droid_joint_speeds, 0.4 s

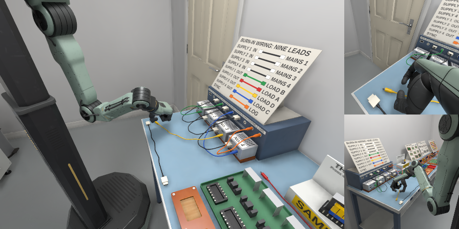R joints 75 0 119 43 -107 -34, 315 -283 49, 9 34 -94, 96 -29 -1, 9, tips 22 36 128, 24 77 130, 8 52 90, -13 48 80. Torso joints 671. Base. Camera -209 -826 547, 64 55 -53, 63 -77 -4

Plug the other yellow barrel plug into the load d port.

[-0.04, -0.05, -0.09, 0.03, -0.01, -0.23, 0.92, 0.000, 0.000, 0.000, 0.000, 0.000, 0.000, 0.000, 0.000, 0.000, 0.000, 0.000, 0.000, 0.000, 0.000, 0.000, 0.000]
